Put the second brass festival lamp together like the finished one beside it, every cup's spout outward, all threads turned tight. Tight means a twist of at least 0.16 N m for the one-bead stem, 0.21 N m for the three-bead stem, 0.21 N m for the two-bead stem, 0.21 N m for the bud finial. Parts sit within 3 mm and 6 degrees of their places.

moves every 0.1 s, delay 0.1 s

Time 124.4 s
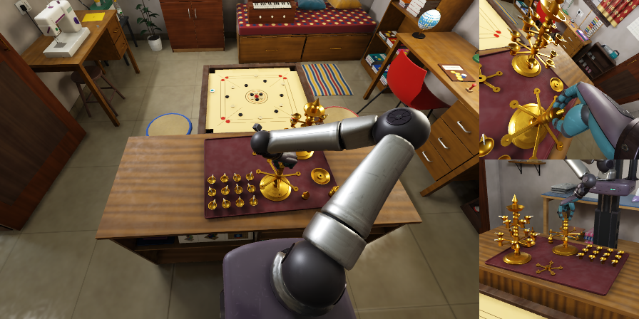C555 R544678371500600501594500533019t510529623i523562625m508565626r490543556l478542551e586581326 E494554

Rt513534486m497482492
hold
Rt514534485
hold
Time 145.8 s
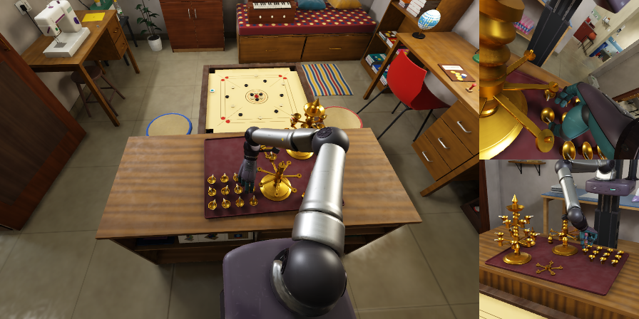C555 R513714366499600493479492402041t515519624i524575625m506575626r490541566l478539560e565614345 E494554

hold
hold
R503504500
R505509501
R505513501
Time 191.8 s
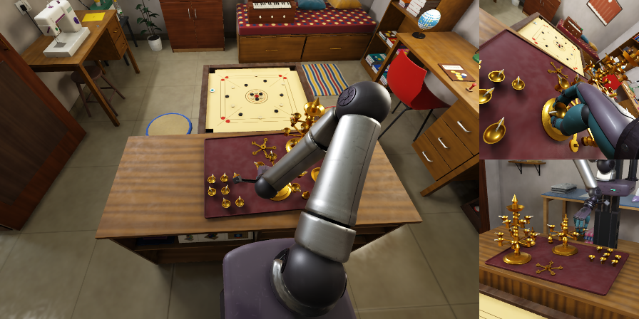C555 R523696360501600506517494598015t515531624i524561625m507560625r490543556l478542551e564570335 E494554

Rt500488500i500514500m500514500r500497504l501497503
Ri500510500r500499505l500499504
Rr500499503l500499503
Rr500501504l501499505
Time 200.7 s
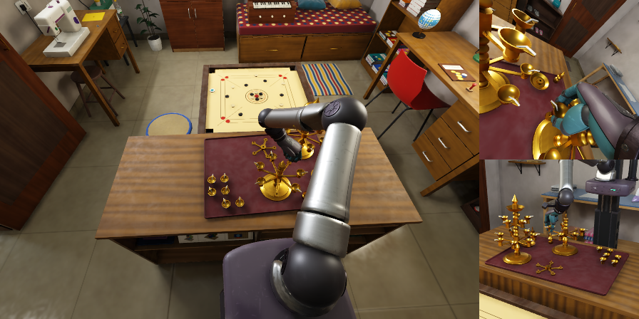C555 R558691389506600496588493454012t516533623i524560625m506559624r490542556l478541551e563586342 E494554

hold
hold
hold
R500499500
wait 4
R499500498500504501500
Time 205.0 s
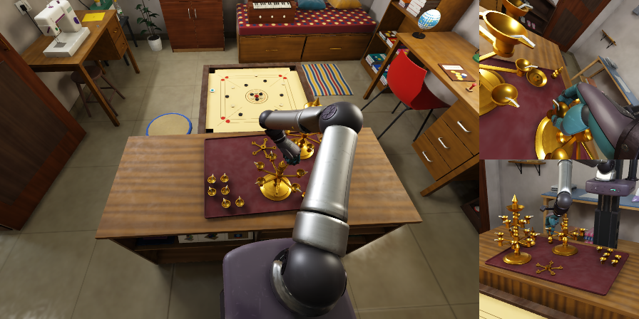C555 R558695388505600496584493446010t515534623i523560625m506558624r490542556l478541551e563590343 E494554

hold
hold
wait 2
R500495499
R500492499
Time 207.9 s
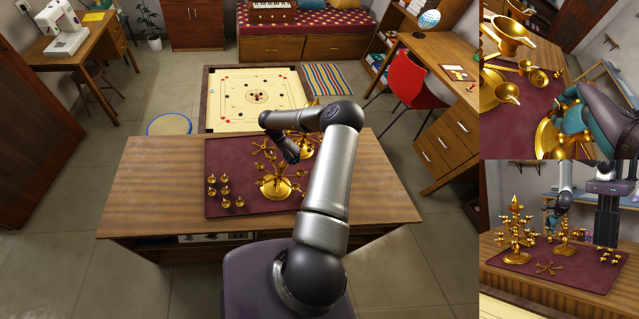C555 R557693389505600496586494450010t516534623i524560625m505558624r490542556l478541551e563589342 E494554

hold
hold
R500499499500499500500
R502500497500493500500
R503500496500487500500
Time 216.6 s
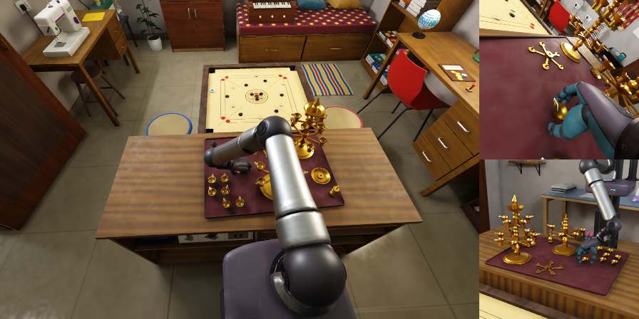C555 R501723392507600502593493537043t515517624i524575626m507576625r491540566l479539560e525608349 E494554

R501493499t500501500m500499500
R501481499500502500500
R501470500500509501500
R500466500501521501500t500501500
R499474500501529500500
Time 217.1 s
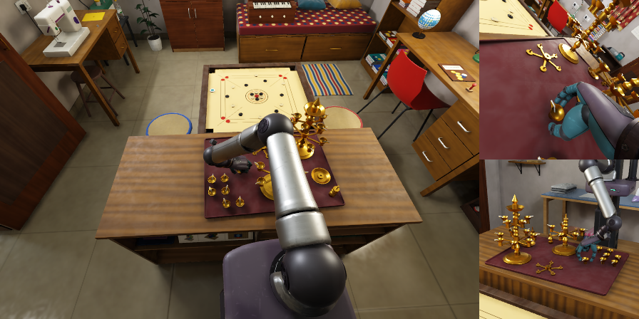C555 R501718391506600502594493535042t515518624i524575626m507575625r491540566l478539560e526604349 E494554

R499489499500530500500
R499501499499523500500
hold
R501502499500505500500
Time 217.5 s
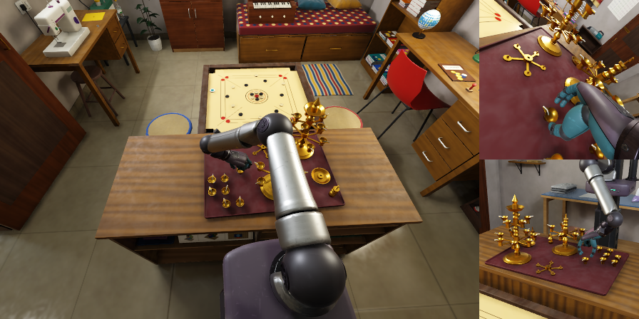C555 R501713392506600501600493504041t515518624i524575626m507575625r491540566l478539560e525606349 E494554

hold
hold
hold
R501505499
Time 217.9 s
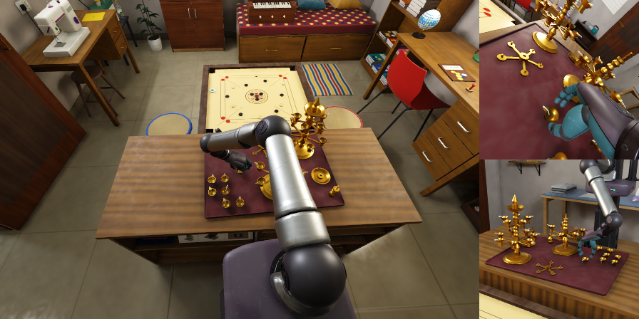C555 R501714392507600500600493499041t515518624i524575626m507575625r491540566l478539560e524607349 E494554

R500510499
R500514499
R500514499i500499500
R501512499t500504500i499497500m500498500l500500499
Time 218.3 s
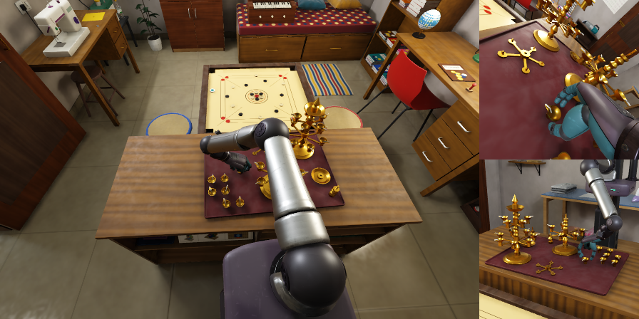C555 R501717392507600500600493499041t515518624i524575626m507575625r491540566l478539560e523609349 E494554

R501511499i500495500m500496500l501500500
R501509500t500504500i500496500m500496500
R501509499t500503500m500498500
R501508499t500503500i500496500m500496500
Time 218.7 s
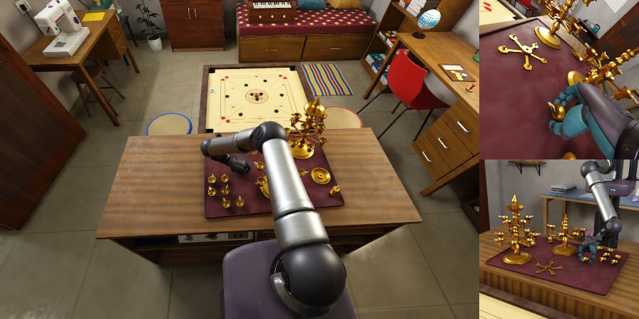C555 R501721392507600500600493499033t515522624i524570626m507571625r491540566l479539560e522613349 E494554

R501506499t500504500m500496500
R501503500m500498500
Rm500499500
R501500499t500503499i500498499m500498499
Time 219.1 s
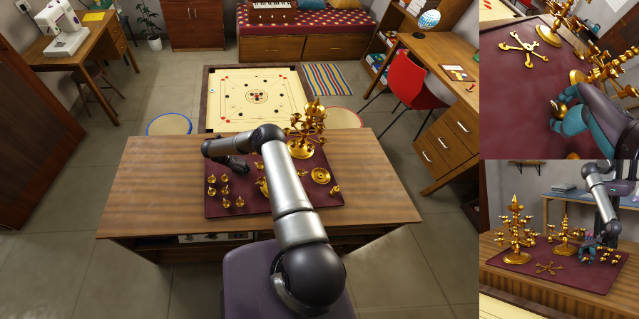C555 R501723392507600500600493499026t515526624i524567626m507568625r491540566l479539560e522615349 E494554

Rt500504500i500494500m500495500
Ri500495500
R501500499t499503500i500496500m500496500
Rt499503500i500497500m500496500
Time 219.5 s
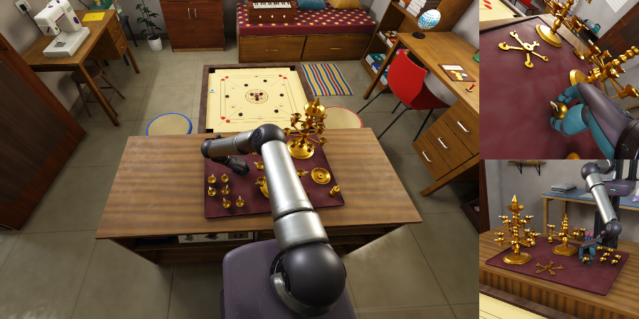C555 R501723392507600500600493499018t516530624i524562625m507563625r491540566l479539560e522615349 E494554

Rt500504500
Rt500501500i500499500m499500500
Rt500505499i499497499m500499499r499500499l500500499
Rt501509497i499495498m500496498r499500497l500500497
Rt501510497i499495498r500500497
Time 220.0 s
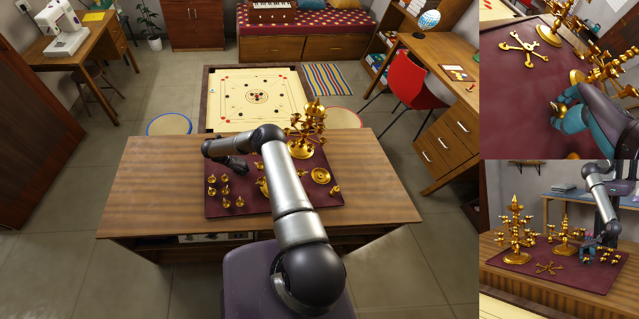C555 R501723392506600500600494499015t515531624i524561626m506561625r490540566l479539559e522615349 E494554

Rt501511497i499494498m500495498r500500497l501500497
Rr500500497
Rl501501498
Rr500500497l500500498
hold
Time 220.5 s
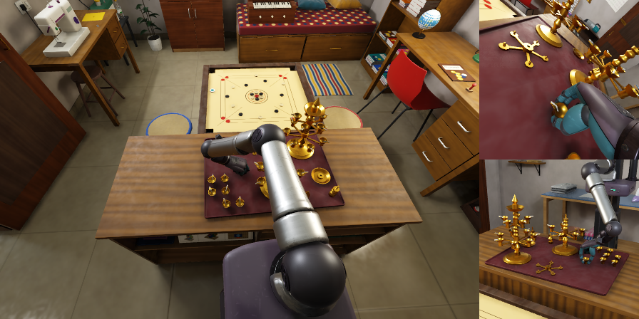C555 R501723392507600500600493499012t515533624i524560625m507560625r490540561l479540555e522615349 E494554

Rr500501497l500500498
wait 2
R501488499500501500500r500501499l500501499
R501475499500502500500
R501458500500503500500
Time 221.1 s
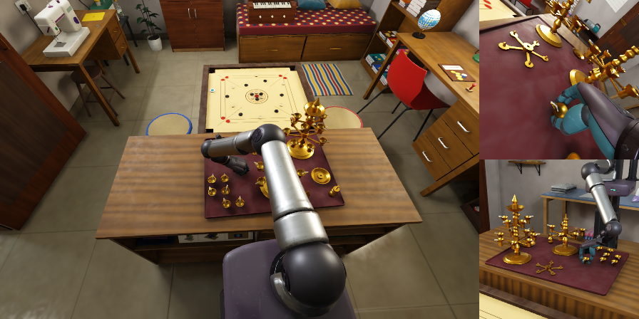C555 R501723391507600500600493499012t515533624i524560625m507560625r490541557l479540552e522614349 E494554

R501446499500504500500m499495498r499501499l500501499
R501438499500505500500
R503434499500506500500
R510435499500507500500
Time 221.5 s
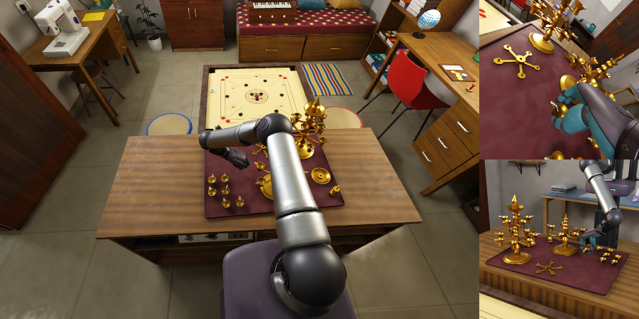C555 R501707391507600500600493495012t515533624i524560625m506560625r490542556l478541551e525603349 E494554

R520438499500509500500
R535449498500510500500
R548460497500512500500
R559475497499512500500
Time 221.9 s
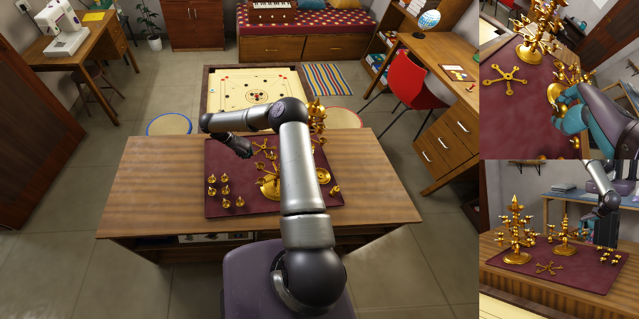C555 R506687391506600500599494486012t515533624i524560625m506560625r490542556l478541551e533589347 E494554

R564486497499513500500
R566495497499512500500
R566499496500512500500
R566501496500512499500
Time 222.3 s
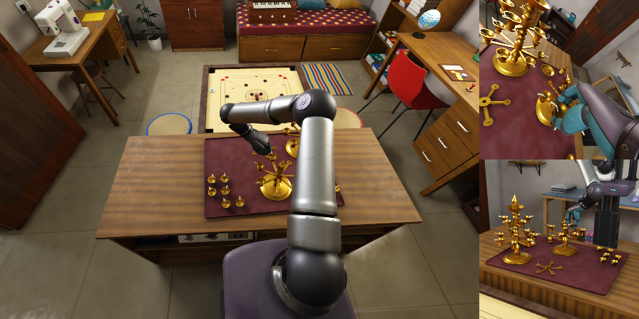C555 R526680391506600498596494472012t515533624i524560625m506560625r490542556l478541551e546582344 E494554

R566503496500512499500
R562512497500512499500
R555520497500510500500
R539527497500507500500
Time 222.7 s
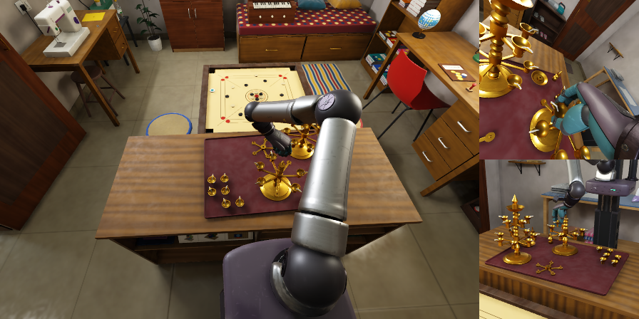C555 R548682390507600497591493458012t515533624i524560625m506560625r490542556l478541551e558581341 E494554

R523527498500504500500
R509520498
hold
hold
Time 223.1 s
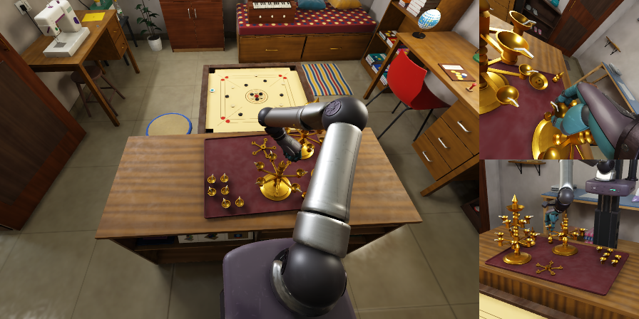C555 R558690389506600496588493453012t515533624i524560625m506560625r490542556l478541551e563586342 E494554

hold
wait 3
R499499499
hold
hold
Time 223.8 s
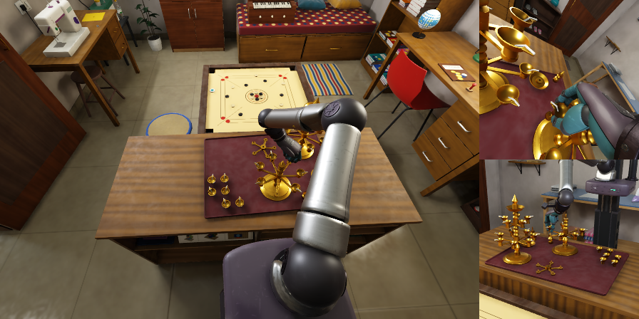C555 R558691389506600497588493453012t515533624i524560625m506560625r490542556l478541551e563587342 E494554

R500500499500501500500
R500501500500504500500
R500503500500505500500
R500505500
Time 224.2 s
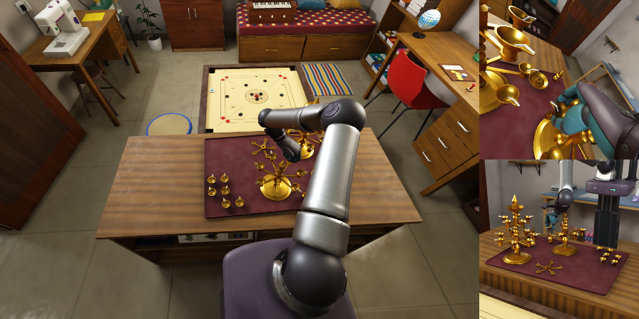C555 R557692389506600496587493451012t515533624i524560625m506560625r490542556l478541551e563587342 E494554

R501506499t500509497r500501499
R501506499
R501506499
R500506499
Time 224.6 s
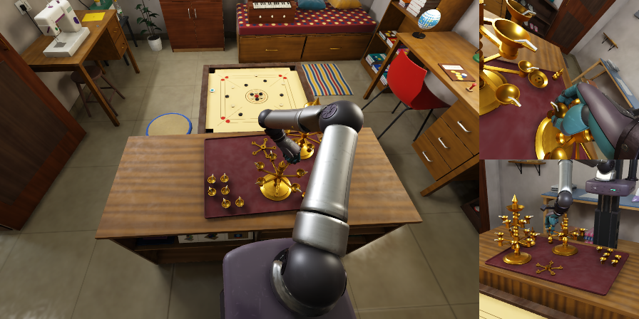C555 R558694389506600496586493449012t514533623i524559625m506560625r490543556l478541551e562589343 E494554

R500506499
R500506499
R500505499
hold
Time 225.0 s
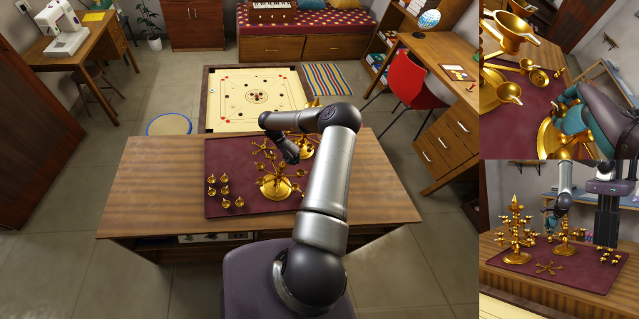C555 R558696389506600496586493449011t514533623i524559625m506560625r490543556l478541551e562591343 E494554

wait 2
Rt501506499i499496499m500496499
Rt500502500i500499500m500499500
Rt500499500i500501500m500501500
R499499499t500497500i500503500m500503500
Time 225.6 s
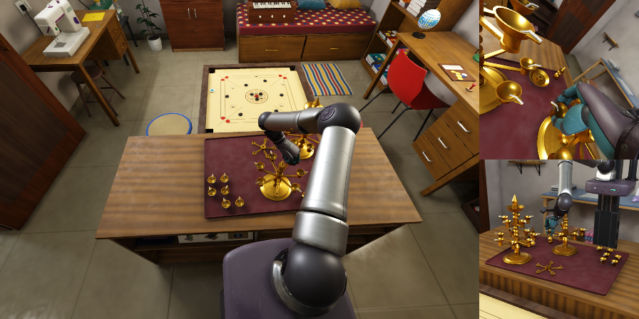C555 R558697389506600496586493449012t515533624i524560625m506560625r490543556l478541551e562591343 E494554

Rt500495500i500505500m500505500
Rt500486500i500515500m500514500r500498504l500500503
Rt500489500i500512500r500499504l500499503
Rr500498507l501498506
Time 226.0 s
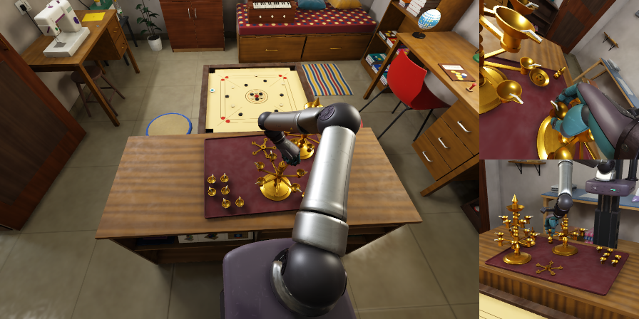C555 R557697389506600496586493449026t514526624i524567625m506567625r490542557l478541552e562591343 E494554

Rr500500504l501499503
Rt501499501r500500503l500500503
Rr500500502l500500502
Rr500500502
Rr500500502
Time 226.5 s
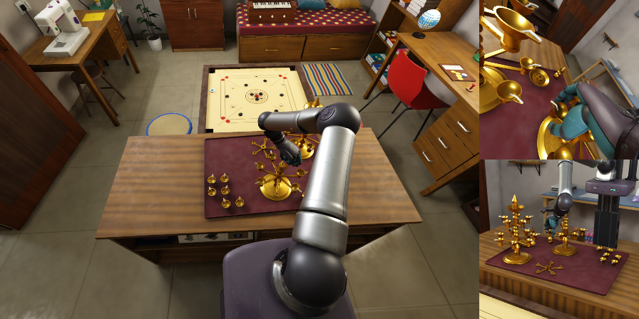C555 R557697389506600496586493449042t515518624i524575625m506576625r490541564l478540558e562591343 E494554

Rl501500501
Rr500499501
Rr500499501
hold
R500493499m500499500
R500483499
R498468499
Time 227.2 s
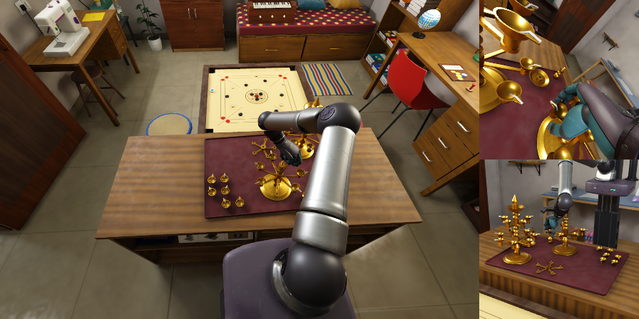C555 R557696389506600496586493449041t515519625i524575625m506575625r490540566l479540559e562591343 E494554

R494454498500501500500
R484448496
R471450494
R457463492500501500500
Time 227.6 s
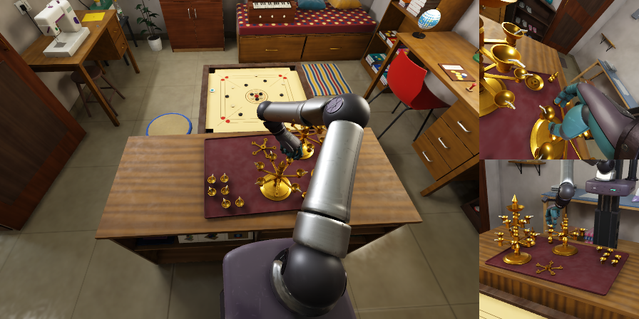C555 R554681389506600496585493448041t515519625i524575625m506575625r490540566l479540559e562582341 E494554

R446478490
R439492487500501500500
R438501483500501500500
R440506477
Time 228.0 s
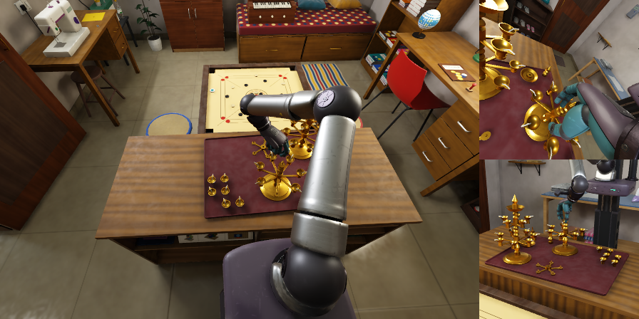C555 R537674386506600497585493447041t515519625i524575625m506575625r490540566l479540559e555577341 E494554

R443508470
R448509463500501500500
R454508456
R460509451
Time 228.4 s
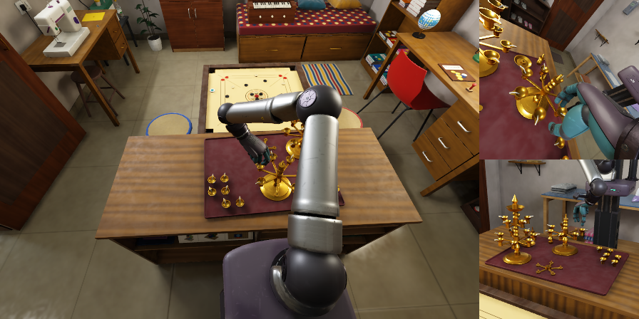C555 R517677376507600497584493446041t515519625i524575625m506575625r490540566l479540559e546579343 E494554

R465511446500501501500
R470518446
R474527449
R479539458499501500500
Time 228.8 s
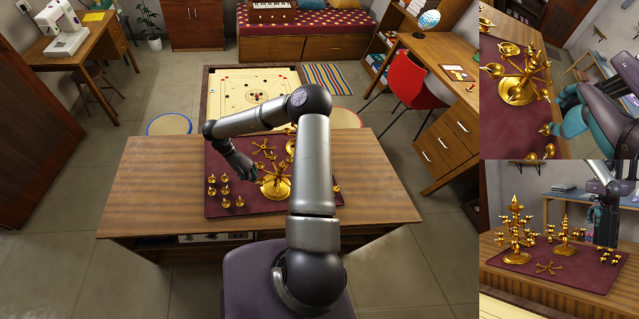C555 R505682359506600497584493446041t515519625i524575625m506575625r490540566l479540559e541578344 E494554

R485549469
R491557480
R497560489500501501500
R499555494
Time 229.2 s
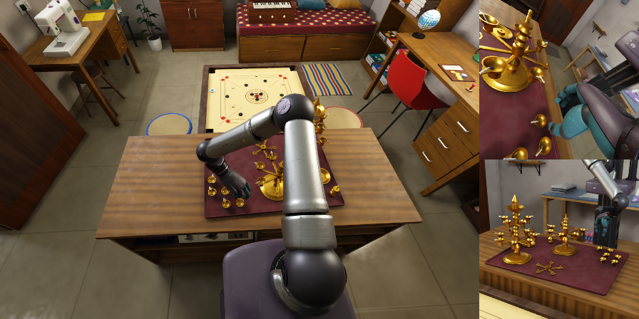C555 R500698349507600496583492445041t515519625i524575625m506575625r490540566l479540559e534587347 E494554

R501546498
R501531499
R502517499
hold
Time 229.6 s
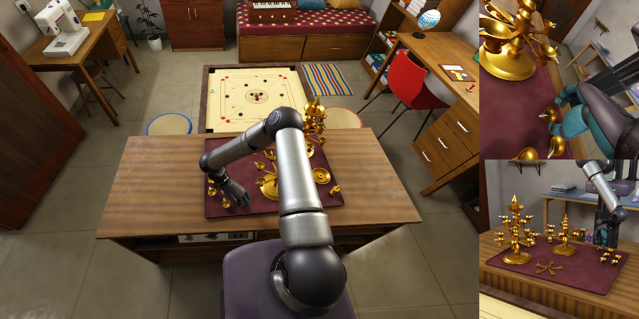C555 R500713348506600496583493444041t515519625i524575625m506575625r490540566l479540559e531599349 E494554

hold
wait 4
R501499500500501500500
hold
hold
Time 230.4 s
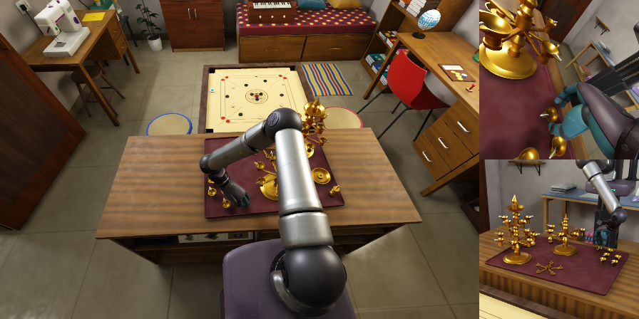C555 R500714348506600496583493444041t515519625i524575625m506575625r490540566l479540559e530600349 E494554

hold
R502504499
R502510499500499500500
R502514499
